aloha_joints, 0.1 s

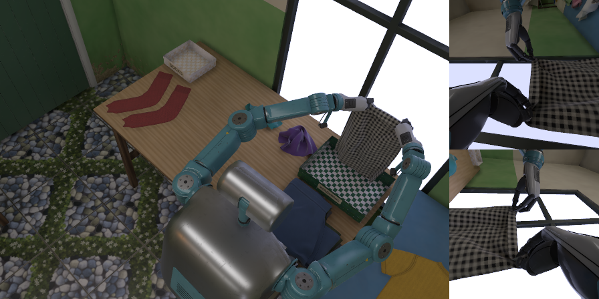R joints 92 19 -29 59 62 -50 -60, 794 -178 407, 84 2 -55, 28 84 47, 0, tips 15 44 122, 22 55 125, 4 53 124. L joints 111 10 -76 53 60 -30 -19, 792 12 406, 84 2 -54, -31 84 -45, 0, tips 16 -42 123, 22 -56 126, 4 -56 125. Torso joints 222. Base. Camera -335 -300 1538, 43 38 -82, 70 -72 3
[1.933, 0.175, -1.331, 0.920, 1.050, -0.529, -0.337, 0.00, 0.016, -0.042, 0.123, 0.022, -0.056, 0.126, 0.004, -0.056, 0.125, 1.606, 0.327, -0.497, 1.022, 1.086, -0.877, -1.052, 0.00, 0.015, 0.044, 0.122, 0.022, 0.055, 0.125, 0.004, 0.053, 0.124, 0.222, 0.000, 0.000, 0.000]

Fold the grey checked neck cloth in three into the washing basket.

[1.921, 0.219, -1.332, 1.024, 1.003, -0.587, -0.253, 0.00, 0.017, -0.057, 0.116, 0.020, -0.042, 0.120, 0.004, -0.050, 0.122, 1.565, 0.360, -0.504, 1.122, 1.059, -0.922, -0.968, 0.00, 0.017, 0.059, 0.116, 0.020, 0.042, 0.120, 0.004, 0.050, 0.122, 0.222, 0.000, 0.000, 0.000]
